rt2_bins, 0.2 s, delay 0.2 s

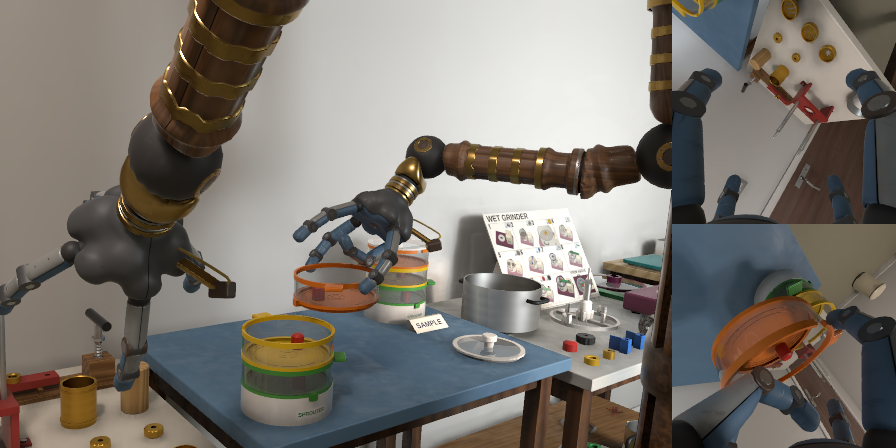R 511 -8 209, 23 64 -73, 26 69 68, 55, tips 0 35 122, 83 0 181, 0 110 179, -84 -1 181. L 524 468 261, 72 -26 -64, -60 22 -77, 195, tips 0 110 179, 110 0 179, 0 -110 179, -110 0 179. Base. Camera -137 949 480, 56 -81 -16, -82 -57 5

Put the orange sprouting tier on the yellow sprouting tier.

0 129 163 125 128 129 103 182 128 128 128 128 128 128 128 128 128 128 128 128 128 128 128 128 128 128 0 128 128 128 128 128 128 128 128 128 128 128 128 128 128 128
